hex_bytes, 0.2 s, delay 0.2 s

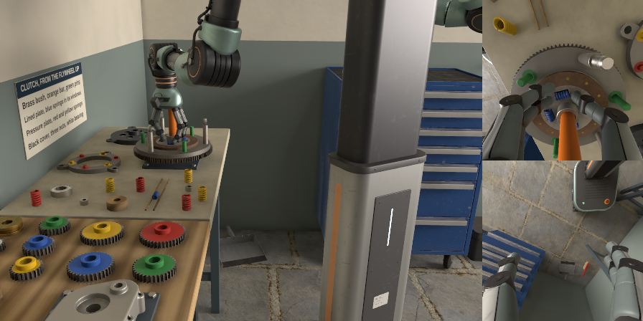R 406 228 1468, 0 100 0, -88 0 -47, 126, tips 0 -75 146, 12 74 147, -12 74 147. L -207 368 1279, 2 100 -1, -93 2 36, 26, tips 0 22 145, 12 -20 146, -12 -22 147. Base. Camera 455, 0 32 95, 100 -1 0

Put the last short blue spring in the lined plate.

8008008008008008000008008008008008008008008008009107067998017F8605C15800800800800800800800800800800800800
